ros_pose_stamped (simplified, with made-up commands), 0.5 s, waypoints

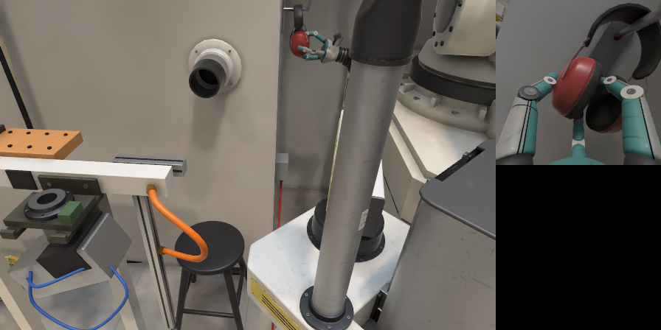R 716 -554 1154, 63 75 23, 76 -65 4, 59, tips 0 -43 154, 29 18 147, -30 18 147. Camera -269 490 1495, 67 -51 -54, -62 -79 -1
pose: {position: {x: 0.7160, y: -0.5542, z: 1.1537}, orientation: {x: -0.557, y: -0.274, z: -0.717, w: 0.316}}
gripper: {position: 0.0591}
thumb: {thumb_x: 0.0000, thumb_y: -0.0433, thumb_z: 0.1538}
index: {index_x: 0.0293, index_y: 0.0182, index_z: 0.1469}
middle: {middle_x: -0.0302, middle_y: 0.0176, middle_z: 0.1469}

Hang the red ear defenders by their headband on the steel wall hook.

pose: {position: {x: 0.7161, y: -0.5534, z: 1.1507}, orientation: {x: -0.557, y: -0.275, z: -0.717, w: 0.316}}
gripper: {position: 0.0452}
thumb: {thumb_x: 0.0000, thumb_y: -0.0228, thumb_z: 0.1517}
index: {index_x: 0.0283, index_y: 0.0146, index_z: 0.1450}
middle: {middle_x: -0.0285, middle_y: 0.0133, middle_z: 0.1459}
